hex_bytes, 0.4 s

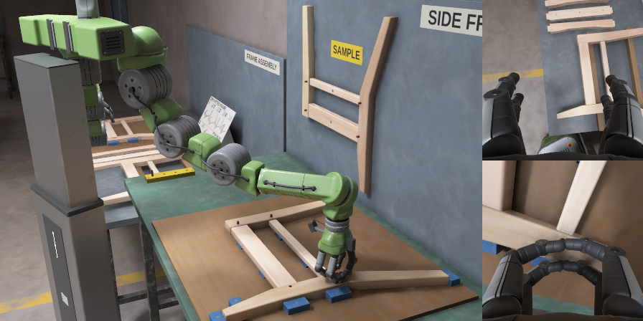R 223 782 1171, 1 100 0, 73 -1 69, 0, tips 18 -3 126, 18 9 130, -18 6 130, -18 -5 130. L -672 645 2267, -12 88 47, 97 0 24, 126, tips 18 74 147, 18 -74 147, -18 -74 147, -18 74 147. Base. Camera 1646, -1 36 93, 100 3 0

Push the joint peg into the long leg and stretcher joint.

84487960F7F87DF7CCD1D8006F084680093E85D80093C8598006CD8577F48107E6800800800000800800800800800800800800800800800800800800800
